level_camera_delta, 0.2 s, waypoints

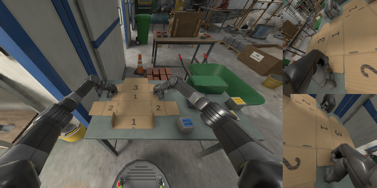R 130 595 527, 0 100 -1, -86 0 51, 7, tips 16 17 107, 19 35 72, 6 43 75, -10 40 66, -21 39 60. L -229 594 529, 0 100 0, -87 0 -50, 8, tips 16 -17 107, 19 -35 72, 6 -44 74, -10 -40 66, -21 -39 59. Base. Head 0 45. Camera 600, 0 73 68, 100 0 0

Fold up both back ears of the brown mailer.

R497510504500500500500t500500500i500500500m500500500r500500500l500500499 L502512502500499500499t500500500i500500500m500500500r500500500l499500500 B500500500
